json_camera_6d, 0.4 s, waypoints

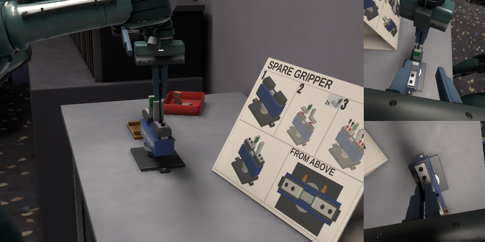R -51 -66 1321, 1 95 31, -99 5 -13, 5. L -107 -181 1422, 22 80 -56, -96 9 -26, 42. Base. Camera 541, 0 -95 -31
{"right": {"position": [-0.051, -0.066, 1.321], "rotation": [0.138, 0.310, -0.941, -0.990, 0.051, -0.128], "gripper": 0.005}, "left": {"position": [-0.107, -0.181, 1.422], "rotation": [0.155, -0.599, -0.786, -0.962, 0.089, -0.257], "gripper": 0.042}, "base": [0.000, 0.000, 0.000]}

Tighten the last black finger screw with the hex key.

{"right": {"position": [-0.053, -0.064, 1.322], "rotation": [-0.726, 0.219, -0.651, -0.687, -0.224, 0.691], "gripper": 0.000}, "left": {"position": [-0.106, -0.181, 1.422], "rotation": [0.155, -0.599, -0.786, -0.962, 0.089, -0.257], "gripper": 0.042}, "base": [0.000, 0.000, 0.000]}
